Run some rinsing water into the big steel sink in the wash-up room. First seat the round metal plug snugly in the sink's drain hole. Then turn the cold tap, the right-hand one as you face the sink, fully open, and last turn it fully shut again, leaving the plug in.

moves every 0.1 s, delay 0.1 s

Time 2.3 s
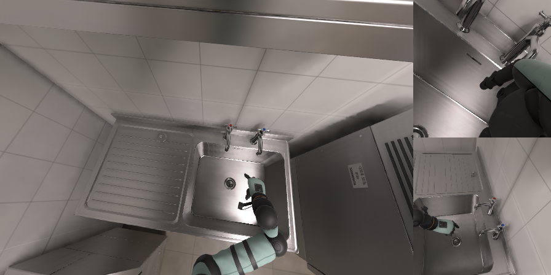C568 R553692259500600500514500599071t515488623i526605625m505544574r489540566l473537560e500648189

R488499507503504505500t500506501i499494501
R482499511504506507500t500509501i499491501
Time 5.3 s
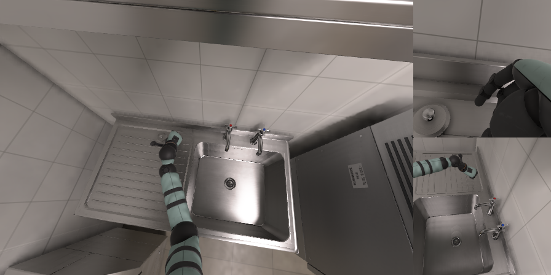C568 R441696329459590515540503592026t515518624i523574626m505544575r489540566l473538559e480642217

R485502509497497497500
R492501505499498498500
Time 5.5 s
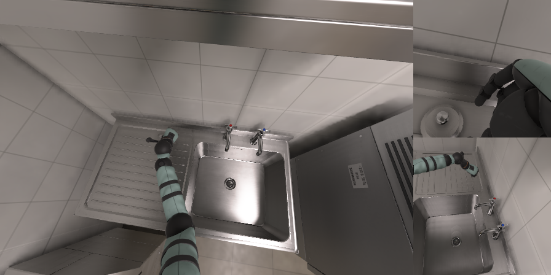C567 R436697332462592510536504593026t515518624i523574626m505544575r489540566l473538559e476639223

hold
hold
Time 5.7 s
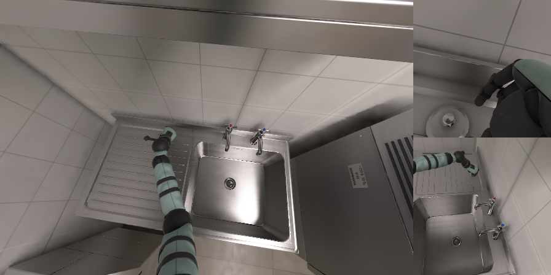C568 R434697333463593509534505594026t515518624i523574626m505544575r489540566l473538559e475637225

hold
R499501501
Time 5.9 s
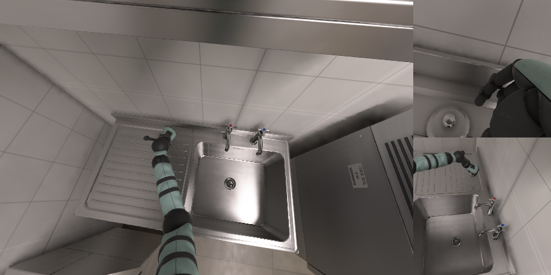C568 R434697333463593509534505594026t515518624i523574626m505544575r489540566l473538559e475637225

R494504503t500503500i500497500
R488507507t500507499i499493499m500500499r500500499
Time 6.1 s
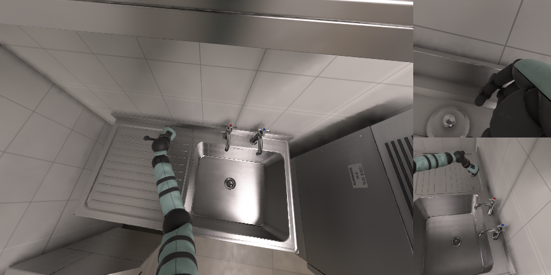C568 R434697333463593509534504594026t515518624i523574626m505544575r489540566l473538559e475637226

R483510510t500501500i500499500r500500499
R482513510t500502500i500498500
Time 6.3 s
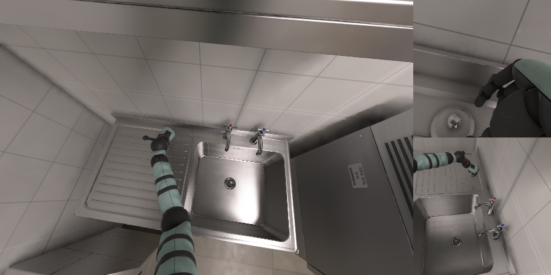C568 R431699334463593509534505594022t515521624i523572625m505544574r489540566l473538559e473636228

R487515507t500499501i500502501r500500501
R493515503m500500501r500500501
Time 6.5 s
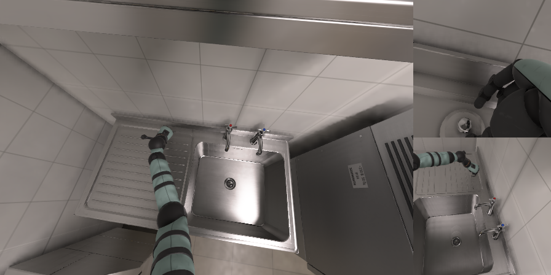C568 R427702337463593509534505594021t515522624i523571625m505544574r489540565l473538559e470633232

R498512501
R499507500
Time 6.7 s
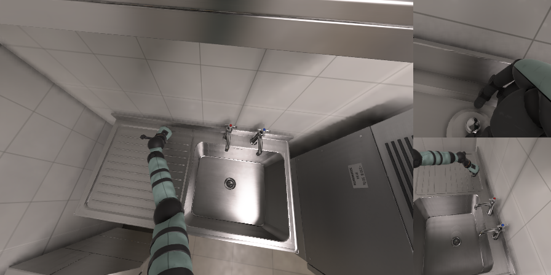C568 R426705338463593509534505594021t515522625i523571626m505544574r489540566l473538559e468630235

R501503500
hold
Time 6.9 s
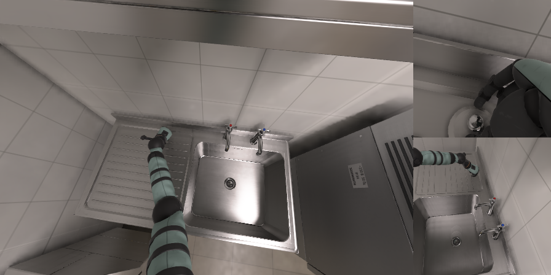C568 R425707338463593509534504594021t515522625i523572626m505544575r489540566l473538559e467630236

R501501500
hold
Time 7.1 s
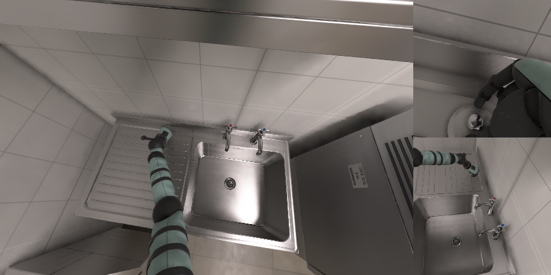C568 R426707338463593509534504594021t515522625i523572626m505544575r489540566l473538559e468630236

R500500500t500503500i500497500
Rt500506500i500494500
Ri500493500
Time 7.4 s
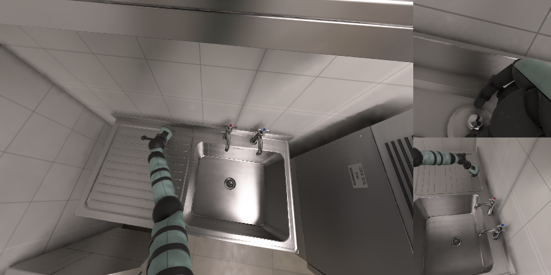C568 R426707338463593509534504594019t515523625i523570626m505544575r489540566l473538559e468630236

Rt500506500i500493500
Rt500505500i500493500
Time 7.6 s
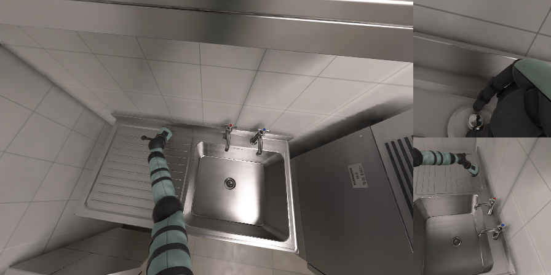C568 R426707338463593509534504594013t515527625i522566626m505544575r489540566l473538559e467630236

Rt500505500i500493500
Rt500503500i500493500
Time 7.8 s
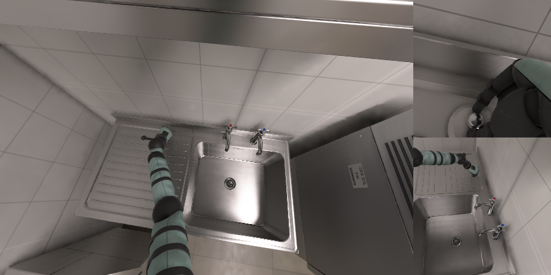C568 R426707338463593509534504594009t515529625i522562626m505544575r489540566l473538559e467630236

Rt500506498i499493497m500500499r500500499
Rt501514495i499486494m500500497r500500497l500500498
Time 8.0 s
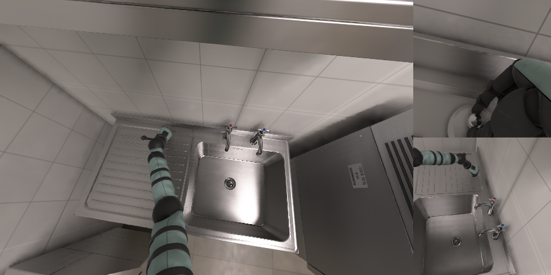C568 R426707338463593509534504594008t515529625i522561627m505544575r489540566l473538559e467630236

Rt502522492i498480490
R500499500t503523492i498480491m500500497r500500497l500500497
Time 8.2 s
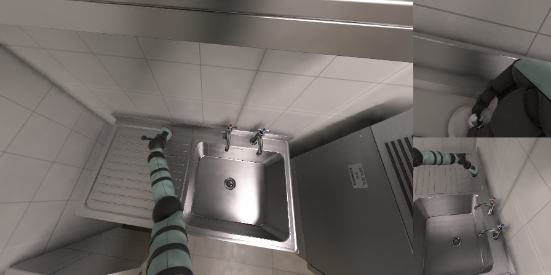C568 R426707338463593509534504594006t514530624i522560626m505544573r489540565l473538558e468630236

R500495500i498480491m500500497r500500497
R500489500t505522493m500500497r500500497l500500498
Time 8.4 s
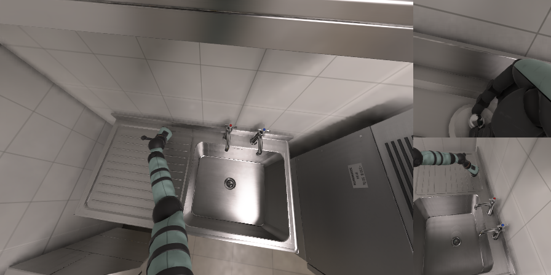C568 R426707338463593509534505594005t513531624i522559625m505544571r489540563l473538557e468630236

R502482499m500500497r500500497l500500498
R505477498m500500497r500500497l500500498
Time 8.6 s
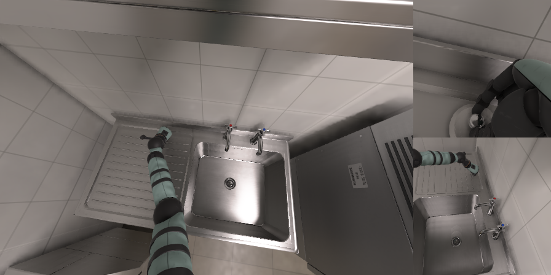C568 R426704337463593509534504594005t513531624i522559625m505544569r489540561l473538556e468631234

R509478495
R511481494t506522492m500500497r500501497l500501498
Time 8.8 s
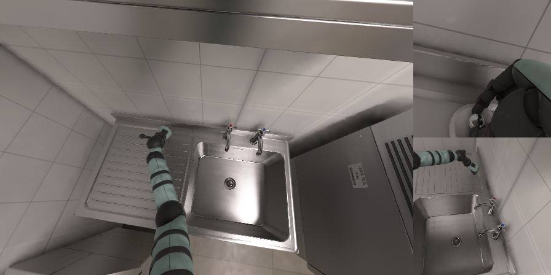C568 R427699337463593509534504594005t513531624i522559625m505544567r489540559l473538554e469633232

R508489495
Rm500500497l500501498
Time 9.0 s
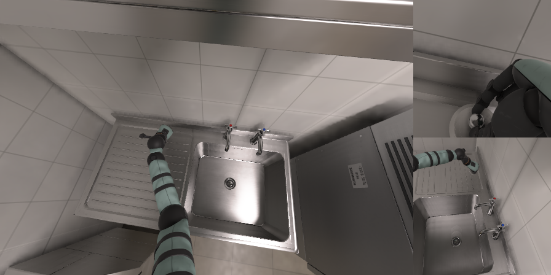C568 R430695335463593509534504594005t513531624i522559625m505544566r488541558l473539553e471635229

Rm500501498r500501499l500501498
hold
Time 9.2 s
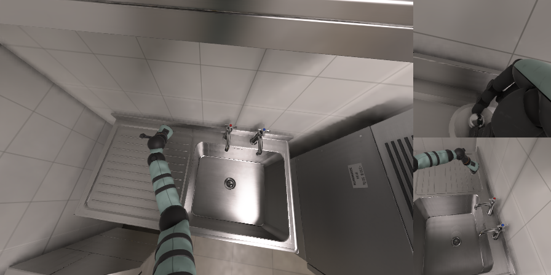C568 R430695335463593509534504594005t513532624i522560625m505544564r488541557l472539552e472635228

R502500499
R512500493500503500500
R525500486499508500500
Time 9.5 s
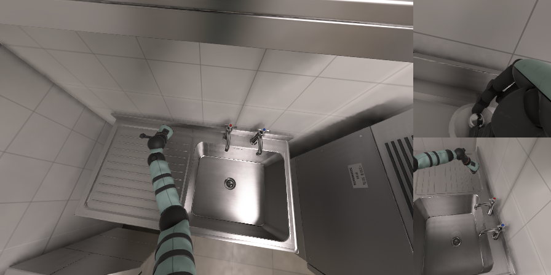C568 R430695335463593509534504594005t513532624i522560625m505545563r488542556l472540551e472635228

R535501479499511500500t506521493i498479491m500500499r500501499
R540500476500513500500
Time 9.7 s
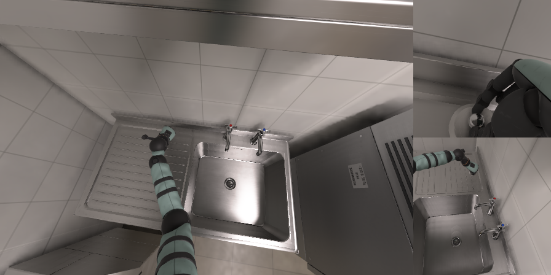C567 R436695332464593510539505592005t513532624i522560625m505545563r488542556l472540551e474638224

R543501474500514500500
R544501474500515500500
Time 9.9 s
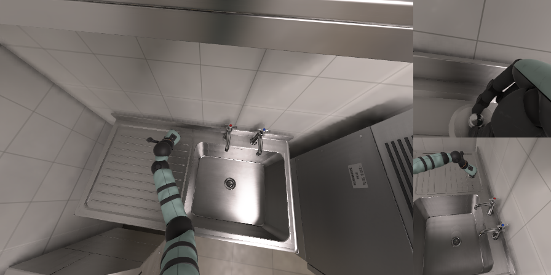C568 R444694327465593514548505588006t514531624i522560625m505545563r488543555l472540551e477641218

R546500473500515499500
R546501473500515499500
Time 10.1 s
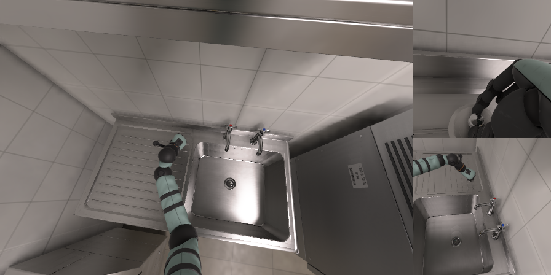C568 R454694321466592518558505582006t514531624i522560625m505545562r488543555l472540551e481644211

R545502474500515500500
R545503473500516500500
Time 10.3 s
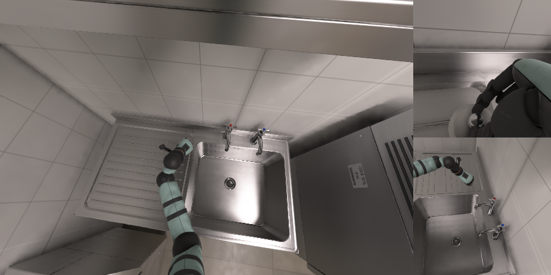C568 R464695315469592522566505575006t515531624i522560625m505545562r488543555l472540551e484645206

R545507473500516499500
R544511474500515499500
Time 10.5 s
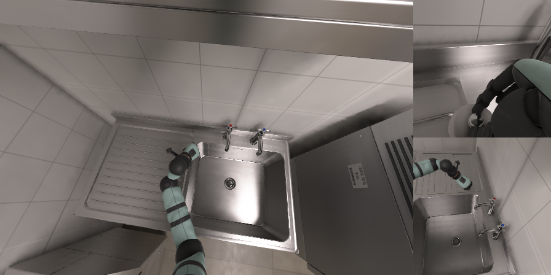C568 R474695309471592525575505566006t515531624i522560625m505545562r488543555l472540551e486647200

R544516475499515499500
R542520475499516500500
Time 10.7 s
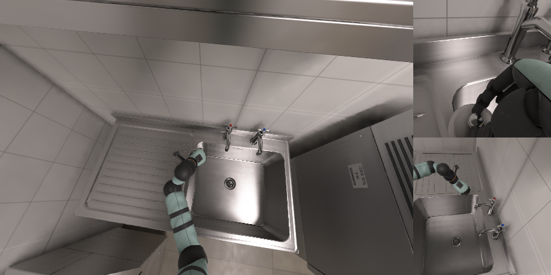C568 R484697304475592529582505557006t515531624i522560625m505545562r488543555l472540551e489647196

R540524477500516500500
R539528477500515499500
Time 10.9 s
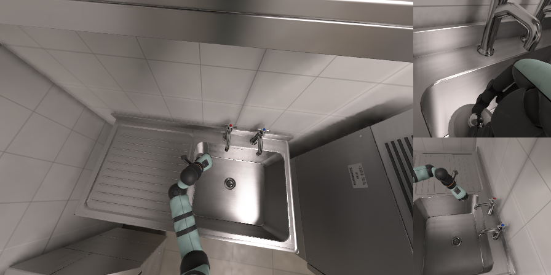C568 R494702298478593531588505547006t515531624i522560625m505545562r488543555l472540551e490648192

R536529478500515499500
R535531478500515500500
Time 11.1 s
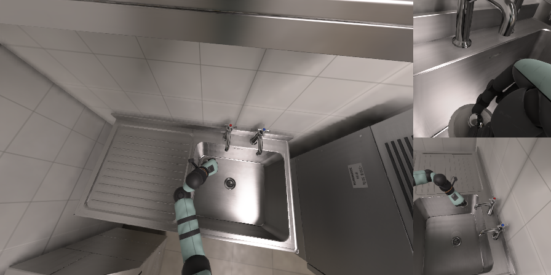C568 R503708293482593533593505536006t515531624i522560625m505545562r488543555l472540551e492648189

R536532479500514500500
R536531479500514499500
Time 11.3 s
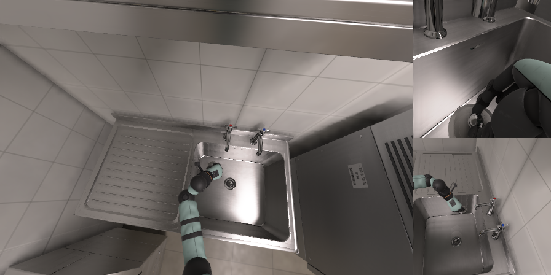C568 R511715288486593535597505525006t515531624i522560625m505545562r488543555l472540551e492648187

R535531479500515499500
R535531479500515500500
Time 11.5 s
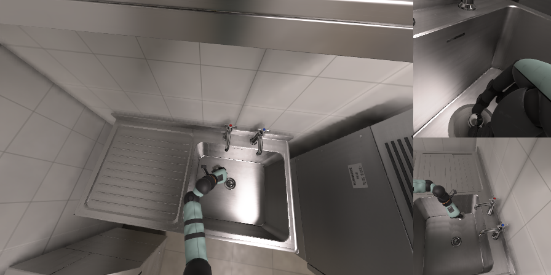C568 R519722284490593536599505515006t515531624i522560625m505545562r488543555l472540551e492648186

R536531479500515500500
R535530479500514499500
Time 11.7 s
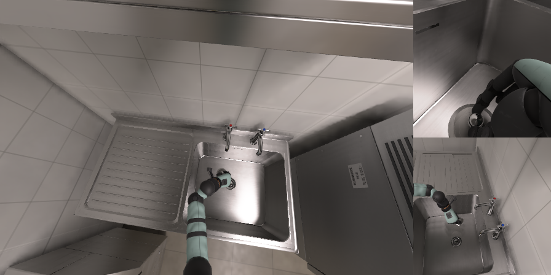C568 R527729279494593537600505504006t515531624i522560625m505545562r488543555l472540551e492648187

R531527482500512499500
R526523484500511500500
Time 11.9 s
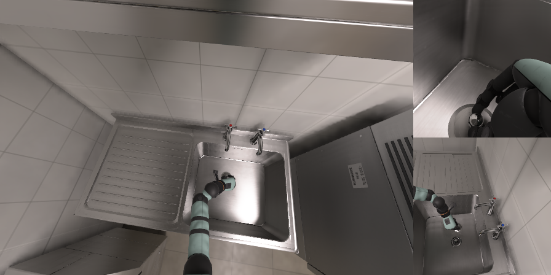C568 R535736275498593538600505493006t515531624i522560625m505545562r488543555l472540551e493648190

R521518488500509500500
R515513491500506500500
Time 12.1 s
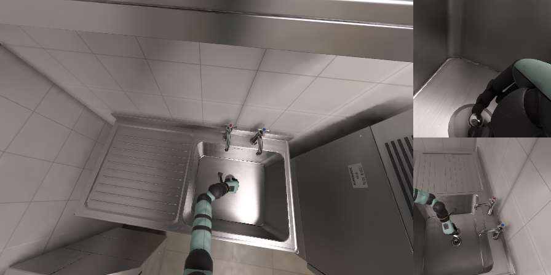C568 R541741271501592538599505484006t515531624i522560625m505545562r488543555l472540551e493648193

R508507495500504500500
hold
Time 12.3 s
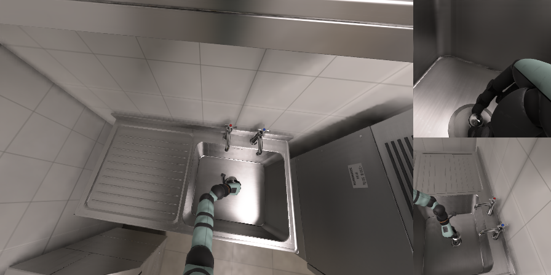C568 R545744269503592538598505480006t515531624i522560625m505545562r488543555l472540551e494647195

hold
R500499500
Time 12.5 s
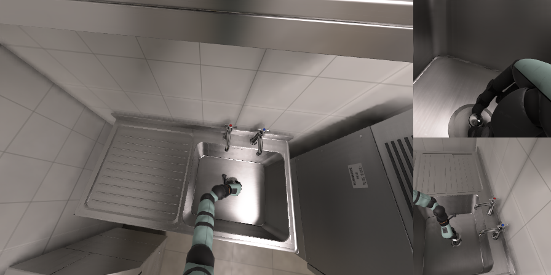C568 R545745269504592538597505478006t515531624i522560625m505545562r488543555l472540551e494647196

Rt506522492
R500500500
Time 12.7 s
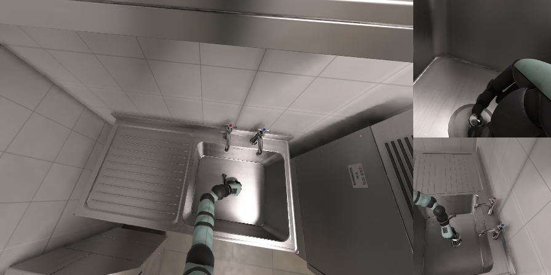C568 R545745269504592538597505478006t515531624i522560625m505545562r488543555l472540551e494647196

R500505500e500505501
R500512500e500512501
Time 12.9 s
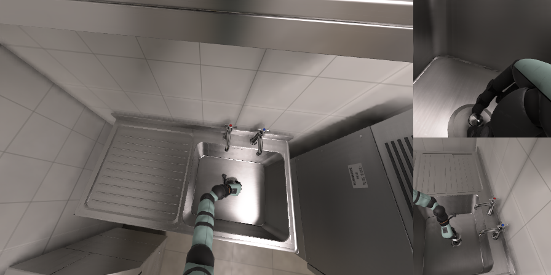C568 R545745269504592538597505478006t516531624i522560625m505545562r488543555l472540551e494647196

R500519500e500518502
R500525500e501520505
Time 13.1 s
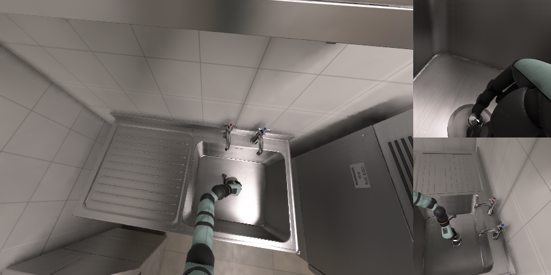C568 R549748269503593538598505479006t516531624i522560625m505545562r488543555l472540551e498649196

R500524500e501520504
R500520500e500519501
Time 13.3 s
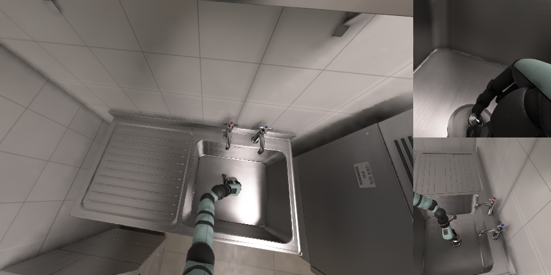C568 R545749266504593538597505478006t516531624i522560625m505545562r488543555l472540551e494648195

R500519500e500519500
R500518500e500520500
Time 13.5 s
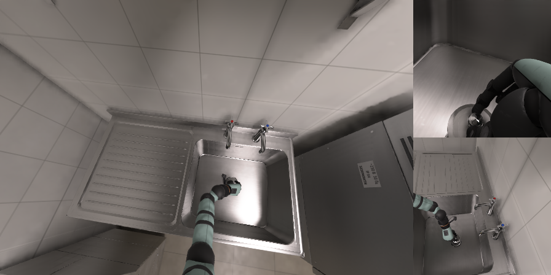C567 R547748269504593538598505479006t516531624i522560625m505545562r488543555l472540551e496647198

R500517500e500520498
R500513500t503522492e499521494
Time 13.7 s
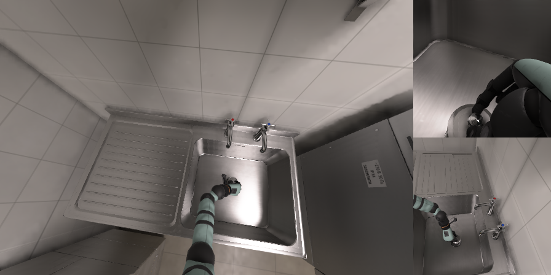C568 R543750268504593538597505477006t516531624i522560625m505545562r488543555l472540551e491650197

Re499512495
hold
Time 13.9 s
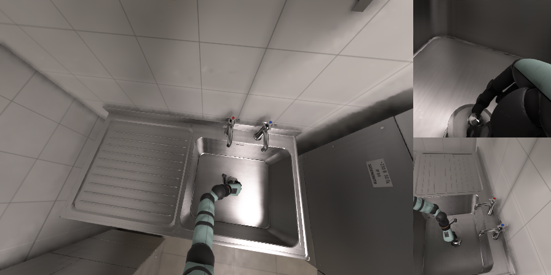C567 R545746270504593538597505478006t516531624i522560625m505545562r488543555l472540551e494648199

hold
hold
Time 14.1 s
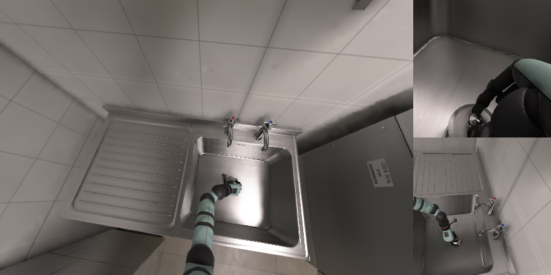C567 R545745270504592538597505478006t515531624i522560625m505545562r488543555l472540551e493648198

hold
R500506498
